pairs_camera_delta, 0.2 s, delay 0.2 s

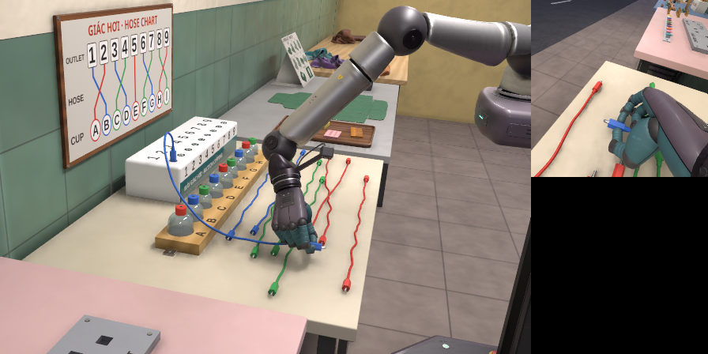R 99 153 1151, 39 89 23, -22 33 -92, 3, tips 19 33 107, 19 57 108, 6 45 63, -10 42 56, -22 42 51. Base. Camera 566, 6 -93 -35

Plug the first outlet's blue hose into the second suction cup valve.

position x=+0 y=-11 z=-5 rotation rx=+0.0 ry=-0.2 rz=+0.5 grip=-3 thumb thumb_x=+0 thumb_y=+9 thumb_z=-5 index index_x=+2 index_y=-11 index_z=-6 middle middle_x=+0 middle_y=+0 middle_z=+0 ring ring_x=+0 ring_y=+2 ring_z=-1 little little_x=+0 little_y=+0 little_z=+0 | base forward=+0 left=+0 turn_left=+0.0
